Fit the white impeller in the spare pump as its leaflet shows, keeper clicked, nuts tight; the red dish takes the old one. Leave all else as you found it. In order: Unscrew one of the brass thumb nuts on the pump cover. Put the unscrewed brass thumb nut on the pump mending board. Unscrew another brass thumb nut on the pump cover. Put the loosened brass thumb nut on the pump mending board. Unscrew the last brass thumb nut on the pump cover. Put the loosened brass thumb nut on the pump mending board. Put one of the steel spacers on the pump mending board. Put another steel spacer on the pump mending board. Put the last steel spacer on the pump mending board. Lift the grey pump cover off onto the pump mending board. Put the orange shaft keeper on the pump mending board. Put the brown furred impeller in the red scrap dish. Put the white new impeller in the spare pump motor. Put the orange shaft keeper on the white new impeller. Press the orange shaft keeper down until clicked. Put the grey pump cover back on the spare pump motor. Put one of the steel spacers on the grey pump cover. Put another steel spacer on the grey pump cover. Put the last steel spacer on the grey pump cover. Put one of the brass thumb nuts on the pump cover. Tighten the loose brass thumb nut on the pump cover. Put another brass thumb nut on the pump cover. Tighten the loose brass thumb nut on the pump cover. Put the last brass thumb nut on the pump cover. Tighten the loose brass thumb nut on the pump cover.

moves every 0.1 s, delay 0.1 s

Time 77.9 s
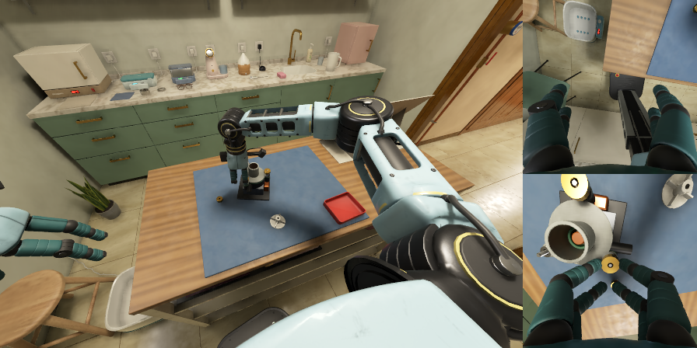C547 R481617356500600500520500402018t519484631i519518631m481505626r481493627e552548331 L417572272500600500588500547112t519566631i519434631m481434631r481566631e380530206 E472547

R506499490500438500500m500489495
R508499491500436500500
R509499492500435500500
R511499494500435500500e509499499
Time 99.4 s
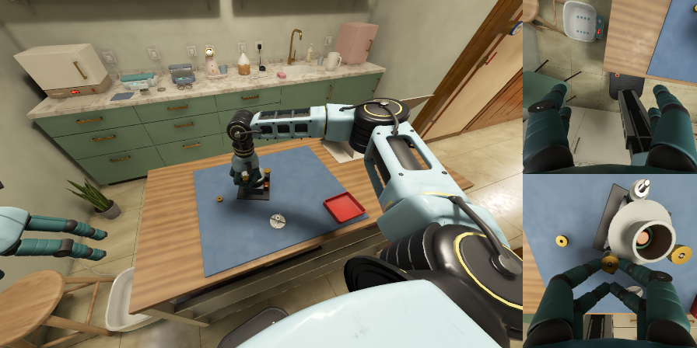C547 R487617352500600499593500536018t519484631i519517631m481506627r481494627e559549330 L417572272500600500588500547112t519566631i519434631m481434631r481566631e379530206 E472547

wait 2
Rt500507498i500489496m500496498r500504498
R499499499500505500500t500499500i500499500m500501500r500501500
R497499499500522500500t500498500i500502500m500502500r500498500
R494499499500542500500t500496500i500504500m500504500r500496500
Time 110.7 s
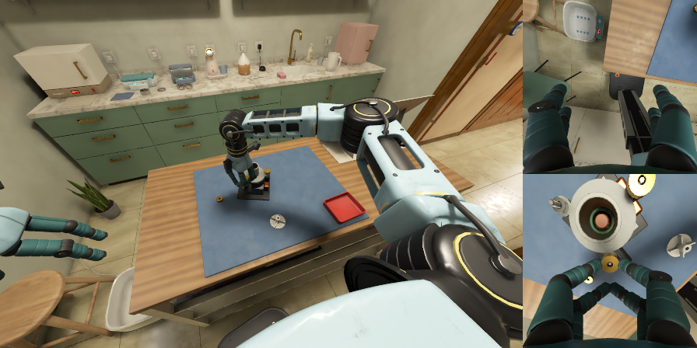C547 R482617353500600500584500445018t519484631i519517631m481506627r481494627e555549331 L417572272500600500588500547112t519566631i519434631m481434631r481566631e380530206 E472547

R511499497500435500500
R511499499500435500500e508499499
R511499500500438500500e507497499
R507499501500455500500e505497499
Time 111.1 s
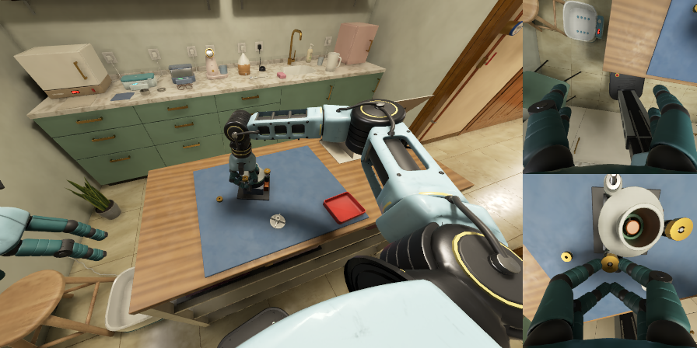C547 R486617352500600500599500516018t519484631i519517631m481506627r481494627e558549330 L417572272500600500588500547112t519566631i519434631m481434631r481566631e379530207 E472547

R504499501e504500499
hold
hold
hold
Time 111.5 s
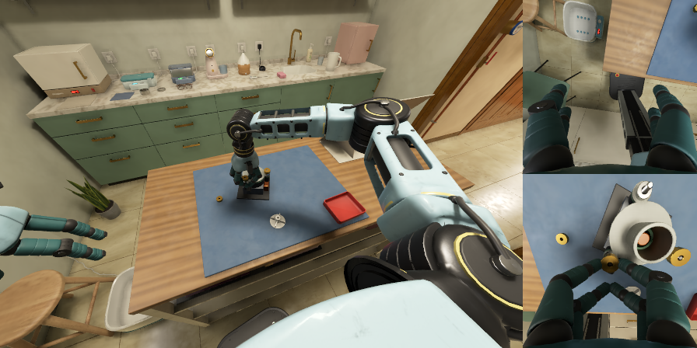C547 R487616352500600499593500537018t519484631i519517631m481506627r481494627e559548330 L417571272500600500588500547112t519566631i519434631m481434631r481566631e379530207 E472547

hold
Rt500507498i500489496m500496498r500504498
R499499499501505500500t500501500i500501500m500499500r500499500
R496499499500523500500t500498500i500502500m500502500r500498500
R493499499500543500500t500496500i500504500m500504500r500496500
R491499499500558501500t500494499i500505499m500509501r500491501
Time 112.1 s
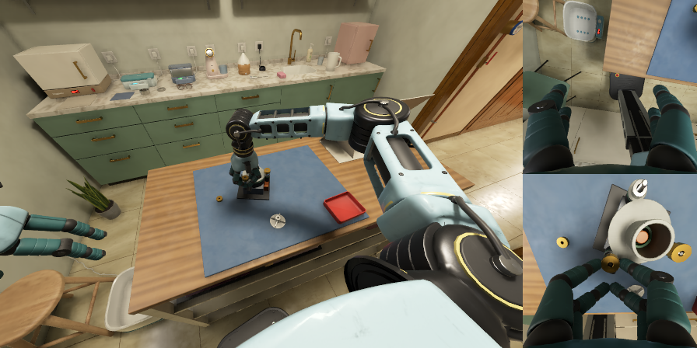C547 R486616352500600499599500517023t518481631i519520631m481508627r481492627e558548330 L417571272500600500588500547112t519566631i519434631m481434631r481566631e380530206 E472547

R491500500500564500500t500495500m500511503r500489503
R491500501500565500500t500498500m500511503r500489503
R492500503500566500500i500499500m500508502e488497501
R492499505500566500500m500505501r500495501
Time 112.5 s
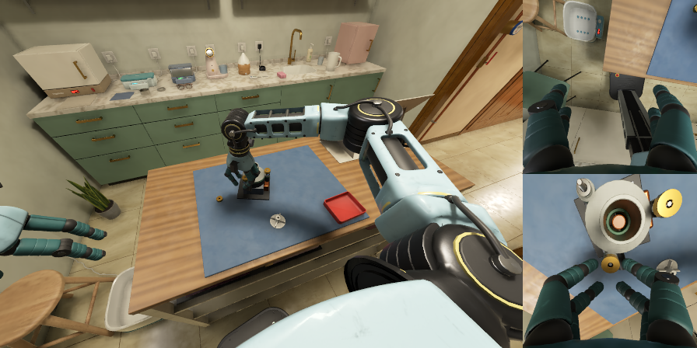C547 R482616353500600500584500446031t518477631i519524631m481519630r481481630e555549331 L417572272500600500588500547112t519566631i519434631m481434631r481566631e380530206 E472547

R494499507500566500500m500503501r500497501
R495499509500566500500m500502501
R497500508500562500500
R499500506501545500500
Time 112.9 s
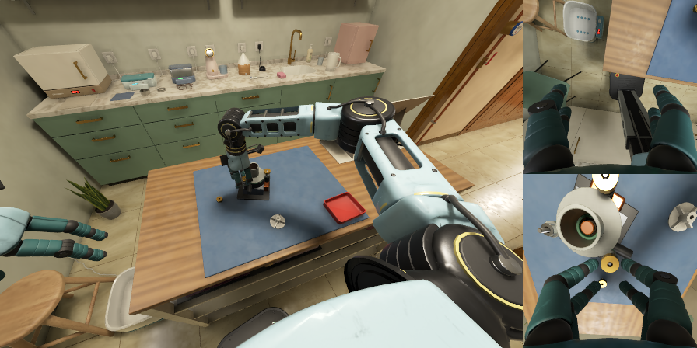C547 R480617356500600500524500403029t518478631i519522631m481522631r481478631e552548331 L417572272500600500588500547112t519566631i519434631m481434631r481566631e380530206 E472547

hold
hold
hold
hold
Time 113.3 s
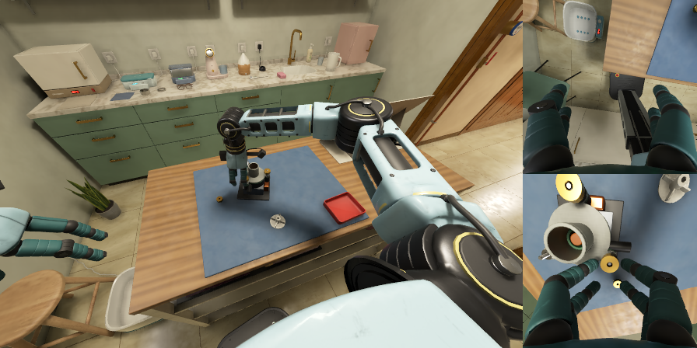C547 R480617356500600501503501400029t518478631i519522631m481522631r481478631e552548331 L417572272500600500588500547112t519566631i519434631m481434631r481566631e380530206 E472547

hold
Rt500505500i500496500m500495500r500505500
R500499499500499500500
R500499499500498500500i500496500m500495500r500505500
Rt501500500i500496500m500495500r500505500
R501499499500498500500t500504499i500494498m500495498r500505498
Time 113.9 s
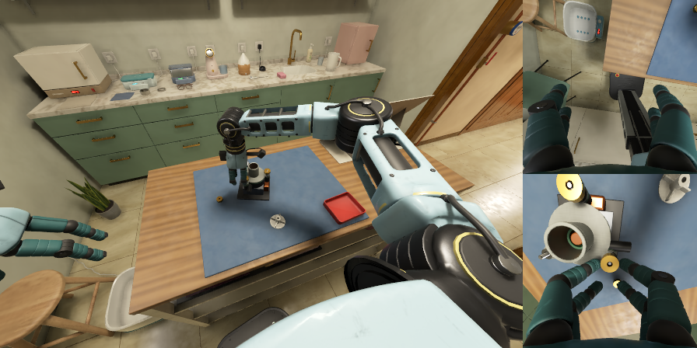C547 R480617356500600501504501400022t518481631i519520631m481518631r481483631e551548331 L417572272500600500588500547112t519566631i519434631m481434631r481566631e379530206 E472547

R501499498500494500500t500507497i500489496m500490496r500509496
R502499496500477500500t500506498i500492497m500494497r500506497
R503499493500458500500t500507498i500490497m500495498r500506498
R505499491500444500500m500497499
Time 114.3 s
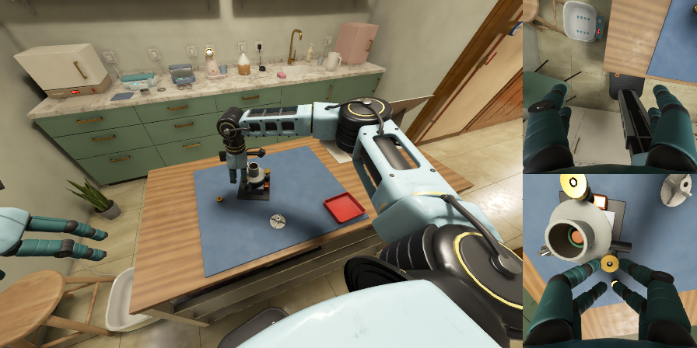C547 R480617356500600500519500402020t519483630i519518631m481510628r481490628e552549331 L417572272500600500588500547112t519566631i519434631m481434631r481566631e380530206 E472547

R506499490500437500500i500489496e508499499
R508499491500436500500t500507498i500487496m500496499r500504499e509498499
R509499493500435500500t500509497i500485494m500495498r500505498e509498499
R510499495500435500500t500510496i500483493m500494497r500506497
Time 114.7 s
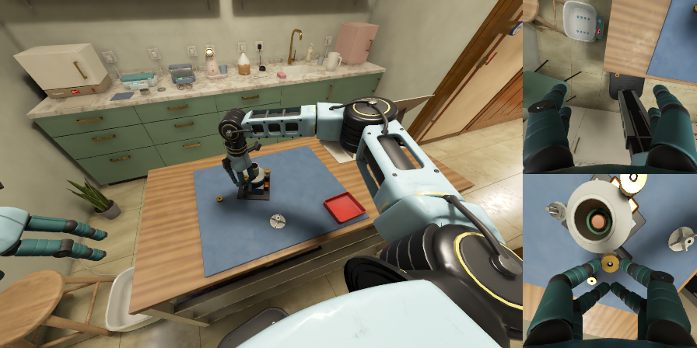C547 R482616353500600500578500438019t519483631i519518631m481507628r481493628e555548331 L417572272500600500588500547112t519566631i519434631m481434631r481566631e380530206 E472547

R511499497500435500500t500511496i500481493m500492497r500507497
R511499499500435500500t500512496i500480492m500492496r500508496
R511499501500438500500
R508499501500456500500
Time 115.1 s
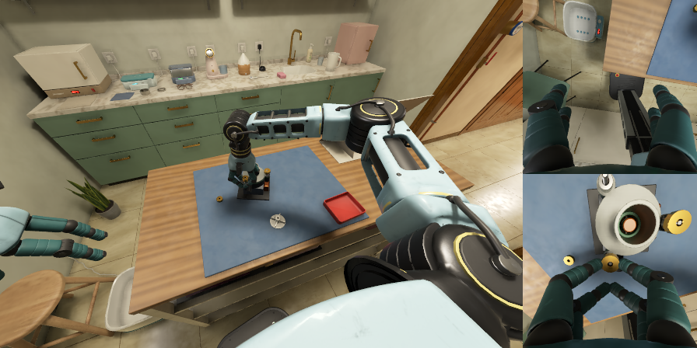C547 R485616352500600500600500508018t519484630i519518631m481506627r481494627e558549330 L417572272500600500588500547112t519566631i519434631m481434631r481566631e379530207 E472547

R504499501500476500500
hold
hold
hold
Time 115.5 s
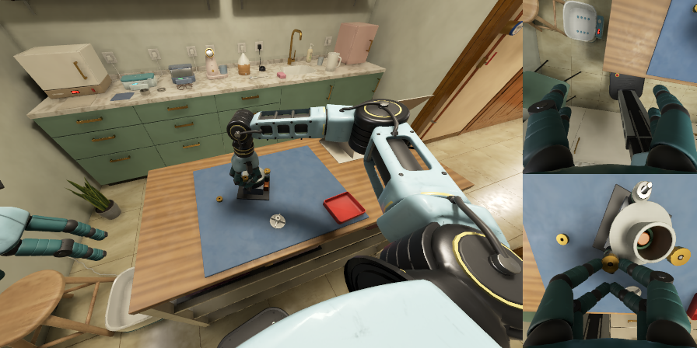C547 R487616352500600499593500537018t519484631i519518631m481506627r481494627e559549330 L417572272500600500588500547112t519566631i519434631m481434631r481566631e379530207 E472547

hold
Rt500506498i500490496m500496498r500504498
R499499500500505500500t500499500i500500501m500501500r500501500
R497499499500523500500t500498500i500502500m500502500r500498500
R493499499500543500500t500496500i500504500m500504500r500496500
R491500499500558500500t500495500i500505499m500509501r500490501e490497501
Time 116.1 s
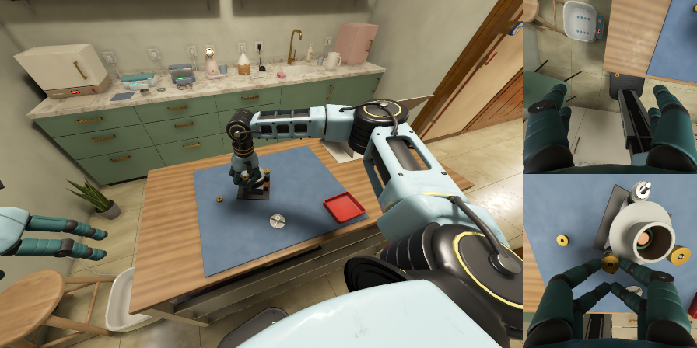C547 R486616352500600499597500525022t519482631i519520631m481508627r481493627e558549330 L417572272500600500588500547112t519566631i519434631m481434631r481566631e379530207 E472547

R490500500500564500500t500495500i500505499m500511502r500489502e488495501
R491499501500566500500t500498500i500503500m500511503r500489503e488496501
R492499503500566500500i500499500
R493499505500566500500m500505502r500495502
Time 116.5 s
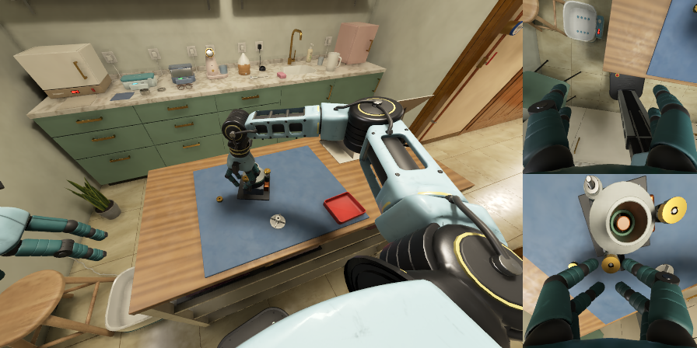C547 R483616353500600500589500454032t519477631i519525631m481518629r481482629e555548331 L417572272500600500588500547112t519566631i519434631m481434631r481566631e380530206 E472547

R494500507500566500500r500497501
R495500508500566500500m500502501
R496499508500562500500
R499499506501544500500
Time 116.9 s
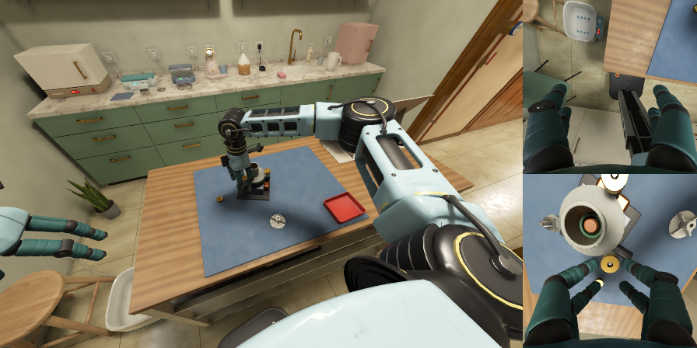C547 R480616355500600500532500405029t519478631i519523631m481522631r481478631e552548331 L417572272500600500588500547112t519566631i519434631m481434631r481566631e380530206 E472547

R500499503501524500500r500499500
hold
hold
hold
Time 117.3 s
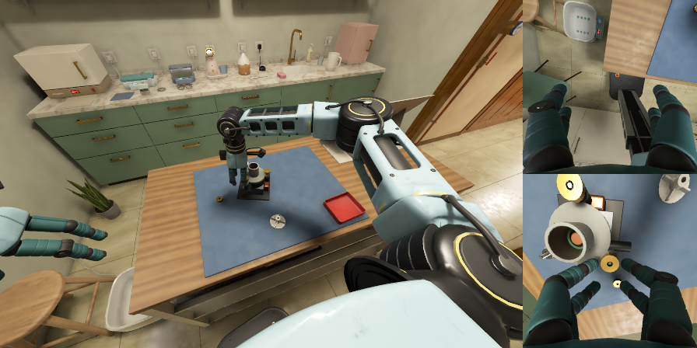C547 R480616357500600501503501400029t519478631i519523631m481522631r481478631e551548331 L417572272500600500588500547112t519566631i519434631m481434631r481566631e380530206 E472547

hold
hold
hold
R500500499
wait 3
R501499498t500504500i500496500m500495500r500504500
R501499498500499500500
R501499499500498500500t500504500m500495500r500504500
